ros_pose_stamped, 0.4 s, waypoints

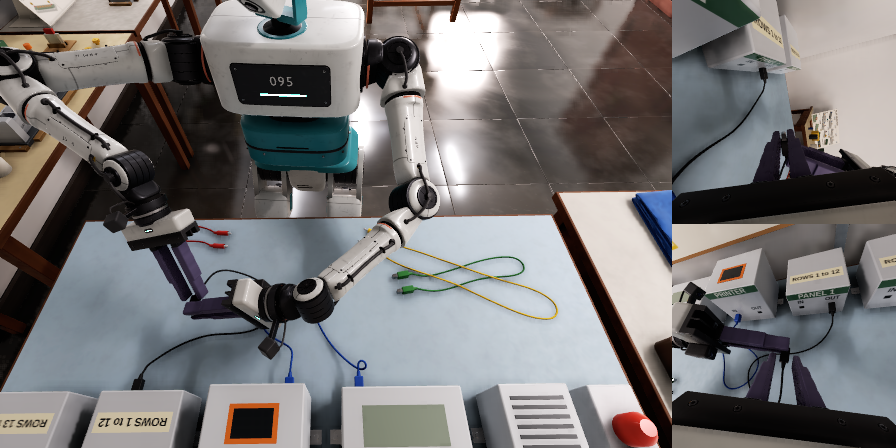R 522 -153 906, 51 30 -81, 1 -94 -35, 30. L 557 -142 896, 0 -94 -35, 0 -35 94, 13. Base. Camera 781 160 1544, -57 -5 -82, -7 100 -1
right_pose: {position: {x: 0.5224, y: -0.1529, z: 0.9060}, orientation: {x: -0.949, y: 0.041, z: -0.261, w: 0.171}}
right_gripper: {position: 0.0298}
left_pose: {position: {x: 0.5567, y: -0.1418, z: 0.8960}, orientation: {x: 0.821, y: -0.001, z: 0.001, w: 0.571}}
left_gripper: {position: 0.0128}
base: {forward: 0.0000, left: 0.0000, turn_left: 0.000}

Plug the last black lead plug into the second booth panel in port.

right_pose: {position: {x: 0.5264, y: -0.1501, z: 0.8991}, orientation: {x: -0.949, y: 0.041, z: -0.261, w: 0.171}}
left_pose: {position: {x: 0.5567, y: -0.1417, z: 0.8962}, orientation: {x: 0.822, y: -0.006, z: -0.001, w: 0.569}}
left_gripper: {position: 0.0000}
base: {forward: 0.0003, left: 0.0000, turn_left: 0.000}
